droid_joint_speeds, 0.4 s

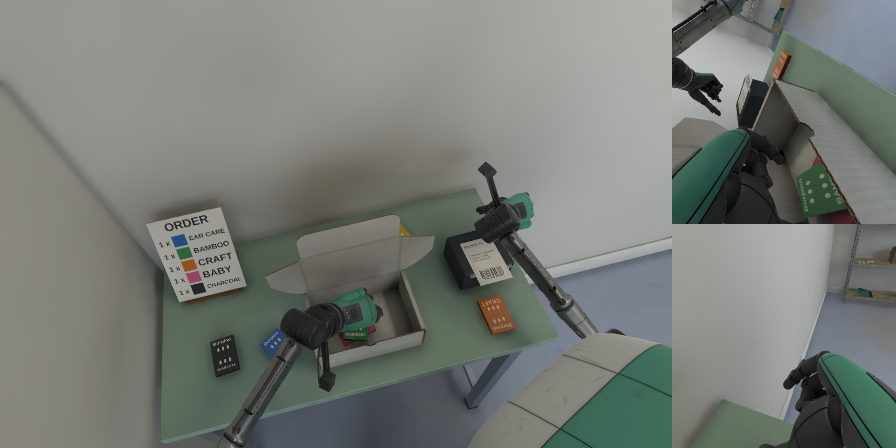R joints 47 12 -28 96 -21 -104 112, 642 -210 130, 61 5 -79, 7 -100 -1, 44, tips 15 6 124, 15 87 125, 6 44 74, -10 40 66, -22 39 59. L joints 33 64 -31 123 78 -54 -58, 477 166 71, 48 0 -88, -2 100 -1, 46, tips 15 -5 124, 15 -88 126, 6 -43 74, -10 -40 66, -22 -39 59. Torso joints 200. Base. Camera 101 213 933, 59 -5 -81, -19 -98 -8

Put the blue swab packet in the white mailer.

[0.00, 0.00, 0.00, 0.00, 0.00, 0.00, 0.00, 0.54, 0.000, 0.000, 0.000, 0.000, 0.000, 0.000, 0.000, 0.000, 0.000, 0.000, 0.000, 0.000, 0.000, 0.000, 0.000, 0.06, -0.22, -0.08, 0.27, -0.83, -0.08, 1.05, 0.52, 0.000, 0.000, 0.000, 0.000, 0.000, 0.000, 0.000, 0.000, 0.000, 0.000, 0.000, 0.000, 0.000, 0.000, 0.000, 0.000, 0.000, 0.000, 0.000]
